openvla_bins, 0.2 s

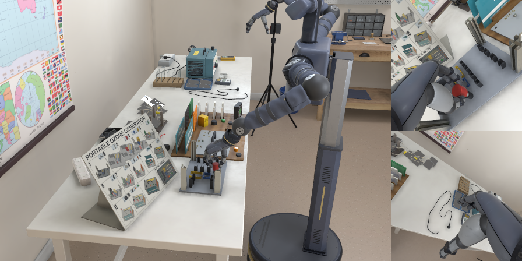R 361 -575 2344, 0 91 42, -95 -13 29, 96, tips 15 -12 123, 21 106 124, 4 106 125, -13 107 122, -28 104 102. L 84 141 1673, 2 90 44, 95 13 -30, 20, tips 15 -30 124, 24 -65 125, 6 -65 125, -10 -43 56, -22 -42 51. Base. Camera 909, 0 -91 -42

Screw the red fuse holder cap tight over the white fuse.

128 128 128 128 128 128 255 128 128 128 128 128 128 128 128 128 128 128 128 128 128 128 128 127 129 130 129 126 13 128 128 128 128 128 128 128 128 128 128 128 128 128 128 128 128 128 128
